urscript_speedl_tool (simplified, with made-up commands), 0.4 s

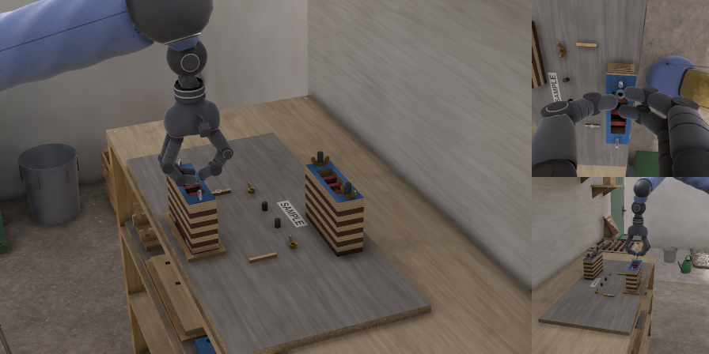R -163 841 1583, 1 100 1, -94 1 -34, 4, tips 0 -16 159, 15 14 161, -15 8 159. Base. Camera 1025, -1 47 88, 100 3 0

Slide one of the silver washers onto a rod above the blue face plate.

speedl(in_tool([0.014, 0.000, 0.024, 0.00, 0.00, 0.00]), a=5)
rq_move(255)
set_thumb([0.000, 0.000, 0.000])
set_index([0.000, 0.000, 0.000])
set_middle([0.000, 0.000, 0.000])
set_base([0.000, 0.000, 0.000])
